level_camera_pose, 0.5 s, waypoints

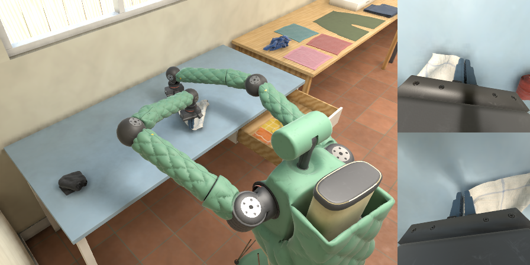R -157 1182 1628, 0 100 0, 92 0 40, 6. L -54 1181 1399, 0 100 1, -91 0 -42, 2. Base. Camera 2031, -1 66 75, 100 1 0
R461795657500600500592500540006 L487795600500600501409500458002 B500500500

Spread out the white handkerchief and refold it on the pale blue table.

R462793657500600499592500540005 L487793600500600500409500460005
